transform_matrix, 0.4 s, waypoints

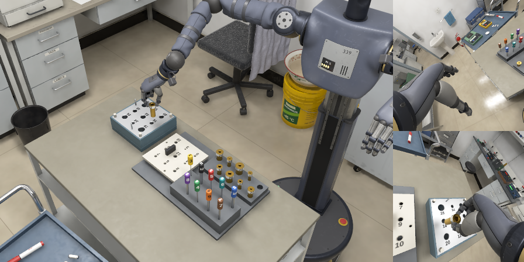R 457 -593 1029, 0 0 -100, 68 -73 0, 12, tips 15 27 124, 15 63 125, 7 45 62, -10 43 56, -22 42 51. L 458 255 1341, 0 0 -100, -98 19 0, 96, tips 15 12 123, 21 -106 124, 4 -106 125, -13 -107 122, -28 -104 102. Base. Camera 1413 362 2143, -58 -44 -69, -60 80 0
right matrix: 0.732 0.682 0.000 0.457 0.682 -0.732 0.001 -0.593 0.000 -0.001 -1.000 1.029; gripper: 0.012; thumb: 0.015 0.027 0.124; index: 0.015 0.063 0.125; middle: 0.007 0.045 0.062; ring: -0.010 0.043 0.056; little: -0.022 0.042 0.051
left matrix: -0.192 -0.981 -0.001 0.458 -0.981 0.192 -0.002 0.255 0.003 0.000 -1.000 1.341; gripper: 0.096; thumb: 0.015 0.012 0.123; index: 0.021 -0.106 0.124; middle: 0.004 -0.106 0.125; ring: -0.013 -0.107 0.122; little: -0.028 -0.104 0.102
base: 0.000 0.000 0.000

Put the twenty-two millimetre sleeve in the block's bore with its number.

right matrix: 0.795 0.607 -0.001 0.457 0.607 -0.795 -0.002 -0.651 -0.002 0.001 -1.000 1.006; gripper: 0.000; thumb: 0.017 0.043 0.120; index: 0.017 0.049 0.121; middle: 0.006 0.045 0.062
left matrix: -0.192 -0.981 -0.001 0.458 -0.981 0.192 -0.002 0.256 0.002 0.000 -1.000 1.341
